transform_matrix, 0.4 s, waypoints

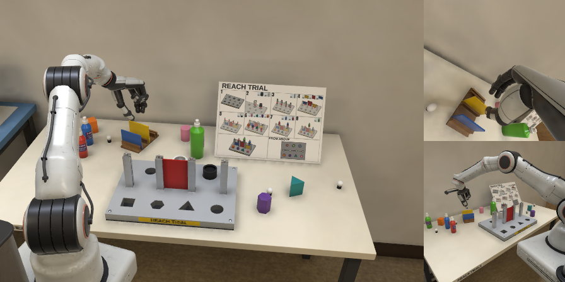R 845 221 899, 4 -31 -95, 99 -14 9, 36, tips 21 38 176, 34 95 178, 9 95 178, -14 57 94, -31 55 84. Base. Camera -450 -491 1736, 80 24 -56, 30 -95 2
matrix: 0.162 0.986 0.038 0.845 0.940 -0.142 -0.311 0.221 -0.301 0.086 -0.950 0.899; gripper: 0.036; thumb: 0.021 0.038 0.176; index: 0.034 0.095 0.178; middle: 0.009 0.095 0.178; ring: -0.014 0.057 0.094; little: -0.031 0.055 0.084
base: 0.000 0.000 0.000

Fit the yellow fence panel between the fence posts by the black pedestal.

matrix: 0.159 0.986 0.047 0.846 0.942 -0.138 -0.307 0.223 -0.296 0.093 -0.951 0.892; gripper: 0.037; thumb: 0.021 0.037 0.176; ring: -0.014 0.057 0.093; little: -0.030 0.056 0.083
